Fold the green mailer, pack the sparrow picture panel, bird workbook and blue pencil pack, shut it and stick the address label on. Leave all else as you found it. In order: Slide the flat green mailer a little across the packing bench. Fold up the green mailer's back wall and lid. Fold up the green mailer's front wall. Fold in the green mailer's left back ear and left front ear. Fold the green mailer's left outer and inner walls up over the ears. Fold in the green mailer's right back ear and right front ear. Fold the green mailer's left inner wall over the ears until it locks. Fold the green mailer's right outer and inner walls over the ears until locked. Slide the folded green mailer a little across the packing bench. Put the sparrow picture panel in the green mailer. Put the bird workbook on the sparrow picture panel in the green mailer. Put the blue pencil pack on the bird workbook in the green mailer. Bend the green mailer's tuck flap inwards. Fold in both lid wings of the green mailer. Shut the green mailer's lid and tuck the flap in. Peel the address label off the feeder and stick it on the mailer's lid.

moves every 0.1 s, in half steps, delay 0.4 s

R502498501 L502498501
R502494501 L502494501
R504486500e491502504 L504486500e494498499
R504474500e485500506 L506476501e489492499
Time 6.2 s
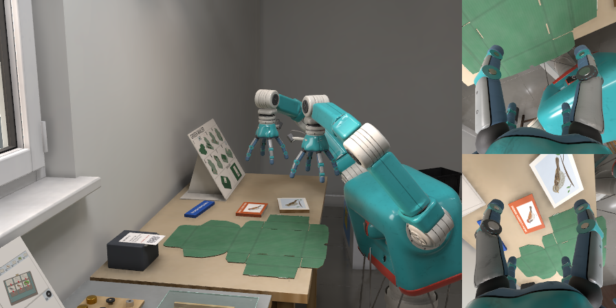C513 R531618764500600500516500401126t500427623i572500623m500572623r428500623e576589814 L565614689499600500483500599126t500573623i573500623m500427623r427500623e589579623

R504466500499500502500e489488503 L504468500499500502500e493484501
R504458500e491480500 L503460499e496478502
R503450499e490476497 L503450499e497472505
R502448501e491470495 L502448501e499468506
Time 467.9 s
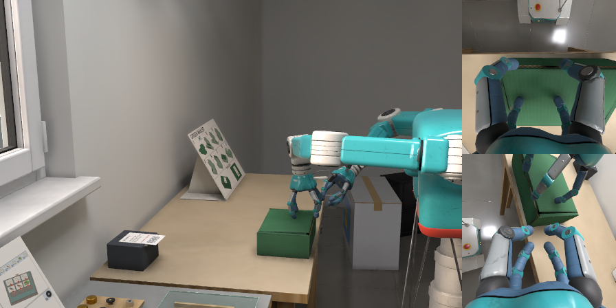C513 R579644715436558450448515584028t500479623i521500623m500521623r479500623e655593798 L558645688511599498554492416085t500549623i549500623m500451623r453500623e564580618

hold
hold
L501502498r498500500
hold
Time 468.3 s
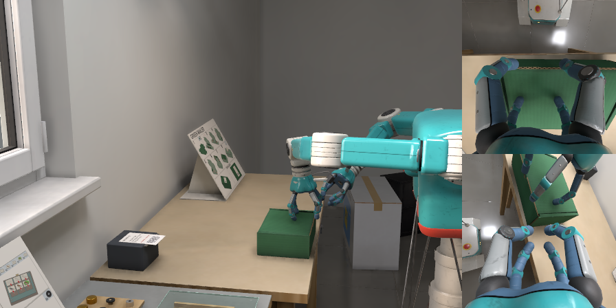C513 R579644715436558450448514584028t500479623i521500623m500521623r479500623e655593798 L559646688512599498554492416084t500549623i549500623m500451623r452500623e564581618

L501498498
L500494500
L498486499
R501498498 L498480499
Lr501500500
hold
L502496501
hold
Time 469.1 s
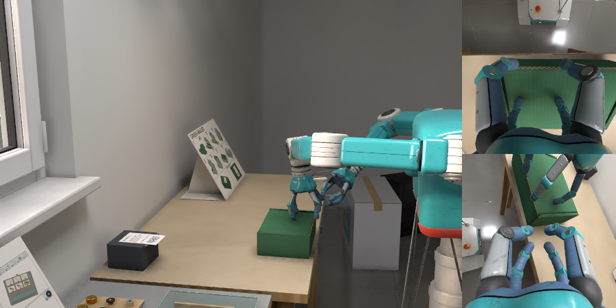C513 R579644715436558450448515584028t500479623i521500623m500521623r479500623e655593798 L558645688512599498554492416084t500549623i549500623m500452623r450500623e564581618

hold
hold
hold
L502496497
hold
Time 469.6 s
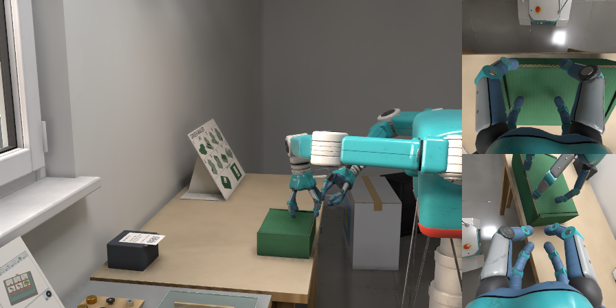C513 R579644715436558450448515584028t500479623i521500623m500521623r479500623e655593798 L558644688512599498554491416084t500549623i549500623m500452623r451500623e564580618

hold
L502498501
hold
R507494511505492498500t500491500i509500500m500509500r491500500 L504488498t500492500i492500500m500509500r509500500
R520486530518478496500t500483500i517500500m500517500r483500500 L507470495t500488500i488500500m500512500r512500500
R527480541525470496500 L509456496t500488500i488500500m500512500r512500500e498470495
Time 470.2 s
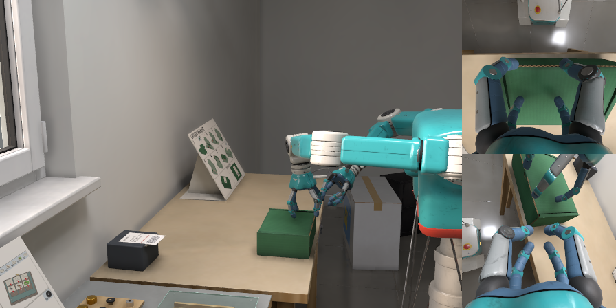C513 R579644715436558450448515584028t500479623i521500623m500521623r479500623e655593798 L558643688512599498554492416084t500549623i549500623m500452623r451500623e564580618

R528476544525468496500 L509456496500502500500t500488500i488500500m500512500r512500500
R527478545524468495500 L506472497t500488500i488500500m500512500r512500500
R524478543524470495500 Lt500496500i496500500m500503500r503500500
R525478542524470495500 Lt500490497i485500496m500514496r514500496
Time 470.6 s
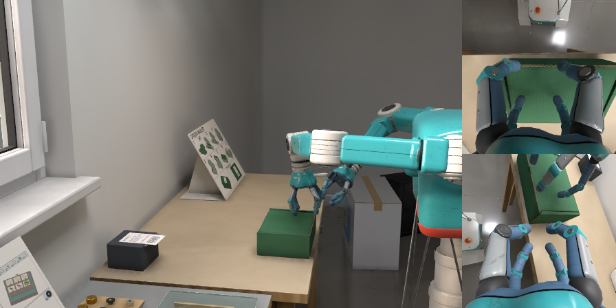C513 R581643718440562449441510580042t500472623i527500623m500527624r473500623e655585799 L559641687512599498554492416072t500543623i543500623m500458623r457500623e563578617

R528478544525466496500 Lt500496500i496500500m500504500r504500500
R537472556533456494500 Lt500492498i489500497m500511497r511500497
R545464571542446491500 Lt500483493i477500489m500523489r523500490
R549460576543442492500 Lt500497499i495500499m500504499r504500499
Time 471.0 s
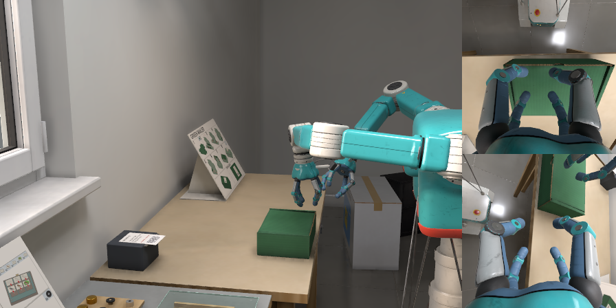C513 R587638728454573449425499566062t500462623i537500623m500537623r463500623e659565798 L560635687512599498553492416046t500529623i531500623m500470623r469500623e563574616

R550462579546440492500 Lt500506503i508500504m500492504r493500504
R550464579546440492500
R549462580546442492500 Li510500503
R549462580546442492500 Lm500496501r496500501
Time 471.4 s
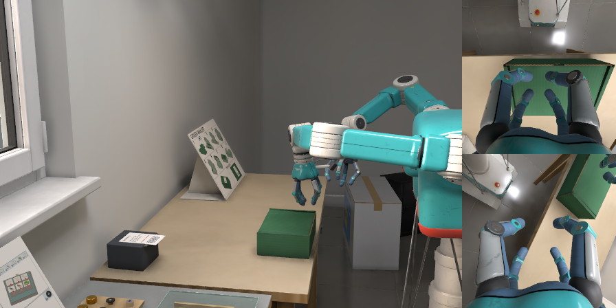C513 R595633741474586457408490537062t500462623i537500623m500538623r462500623e668560797 L560635687512599498553491416024t500519620i518500620m500482620r481500620e563574616

R544466573543448492500 Lt500501500
R526480543528468495500
hold
hold
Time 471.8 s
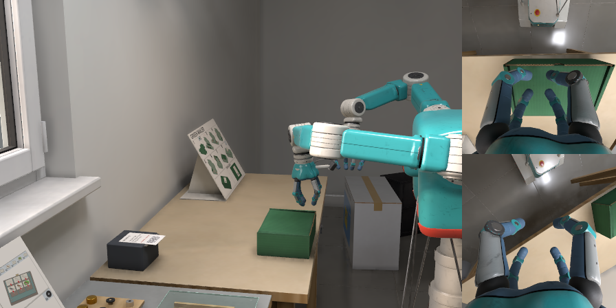C513 R606625759494598481401492490062t500462623i537500623m500538623r462500623e675557796 L560635687512599498553491416036t500525623i524500623m500476623r476500623e563574616

R500498500
B502500500
B511500500
B526500500
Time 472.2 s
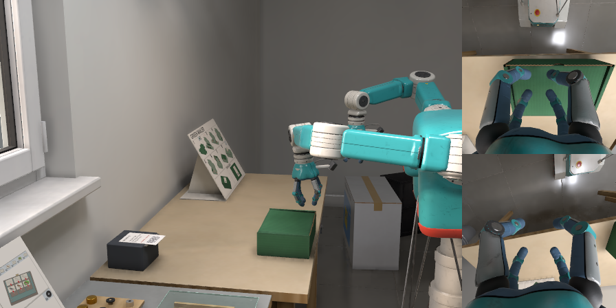C513 R613621769500600500406500465062t500462623i537500623m500538623r462500623e679557796 L560635687512599498553492416038t500526623i526500623m500474623r474500623e563574616

B537500500
B540500500
B534500500
B522500500
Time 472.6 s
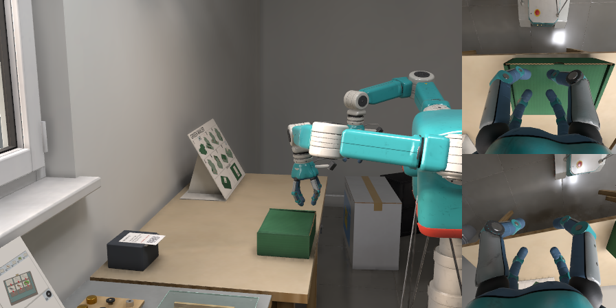C513 R611621769500600500406500465062t500462623i537500623m500538623r462500623e677557796 L559635687512599498553492416038t500526623i526500623m500474623r474500623e561574617

hold
hold
hold
hold
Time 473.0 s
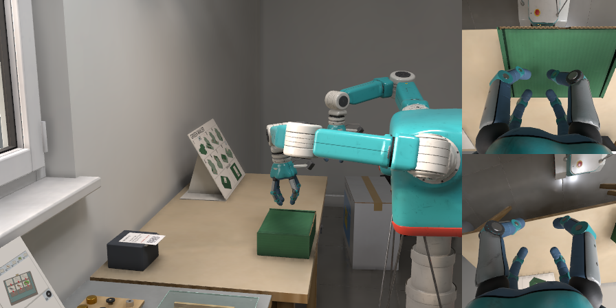C513 R594621774500600500406500465062t500462623i537500623m500538623r462500623e661557800 L542636691512599498553491416038t500526623i526500623m500474623r474500623e546574621

hold
hold
hold
hold
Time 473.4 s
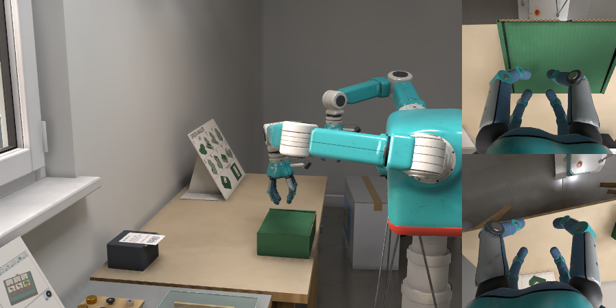C513 R593621774500600500406500465062t500462623i537500623m500538623r462500623e659557801 L541635692512599498553492416038t500526623i526500623m500474623r474500623e543574621

hold
L462498469495524513500
L424498439489550528500
L411498426487558532500
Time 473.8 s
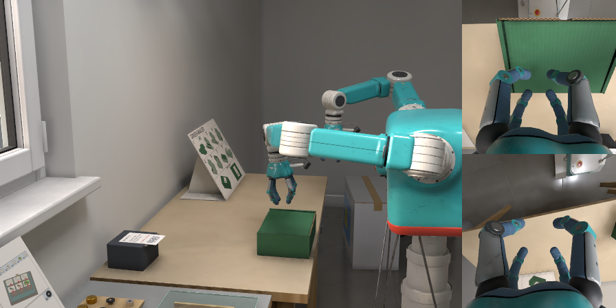C513 R593621774500600500406500465062t500462623i537500623m500538623r462500623e659557801 L541635692512599498553492416038t500526623i526500623m500474623r474500623e543574621

L413498426485556531500
L412498425484556532500e490476448
L411498426484558532500e492476440
L412498427487558532500e492484438
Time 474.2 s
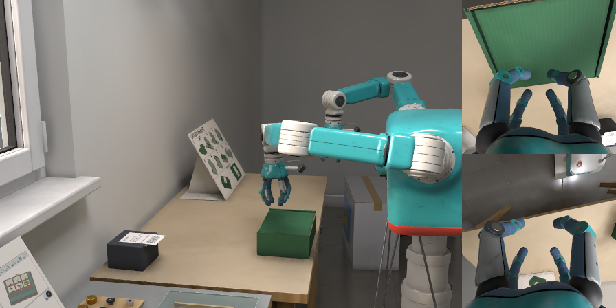C513 R593621774500600500406500465062t500462623i537500623m500538623r462500623e659557801 L532635685501600493537493407038t500526623i526500623m500474623r474500623e542573618

L413500426487558532500e494488430
L412498425485558531500
L412498425485558531500
L412500425487558532500
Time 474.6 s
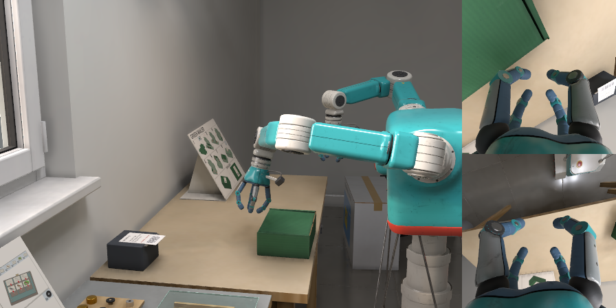C513 R593621774500600500406500465062t500462623i537500623m500538623r462500623e659556801 L511635669472595487497486401038t500526623i526500623m500474623r474500623e540568606

L414502424487556532500
L413500423487556532500e511508424
L418500430488554530500e515504433
L451498456492534518500e508508461
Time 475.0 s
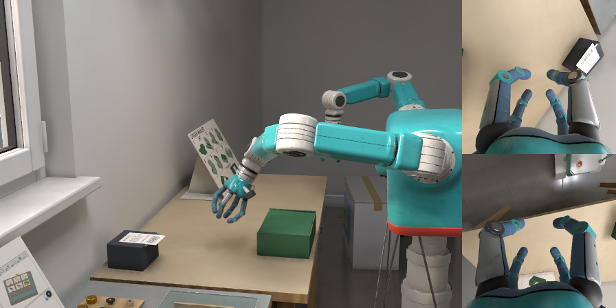C513 R593621774500600500406500465062t500462623i537500623m500538623r462500623e659557801 L490635653446584496460471413038t500526623i526500623m500474623r474500623e539566590

L486498485e502506488
hold
hold
hold
